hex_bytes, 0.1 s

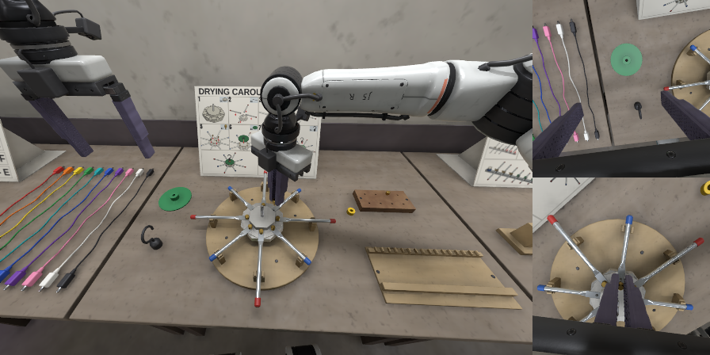R 27 352 299, 0 100 0, 68 0 -74, 9. L -321 216 316, 0 100 0, 100 0 -4, 128. Base. Camera 1224, 0 68 73, 100 0 0

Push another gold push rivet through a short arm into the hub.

7FD7FE81C800800800FF2800800800800800800000800800800
